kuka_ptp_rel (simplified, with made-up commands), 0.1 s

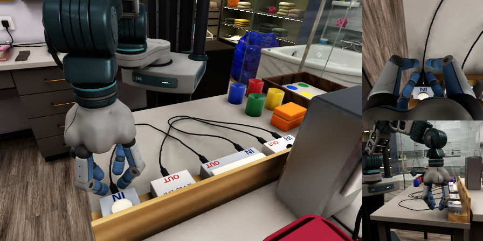R joints 6 -27 40 81 0 59 -67, 656 146 50, 0 0 -100, 4 100 0, 30, tips 0 -25 157, 24 0 158, 0 24 158, -24 0 158. Torso joints 576. Base. Camera 908 334 360, -83 -20 -53, -26 96 5

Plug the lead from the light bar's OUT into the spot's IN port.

PTP_REL {A1 0.13, A2 -0.11, A3 -0.21, A4 0.40, A5 0.01, A6 -0.19, A7 -0.03}
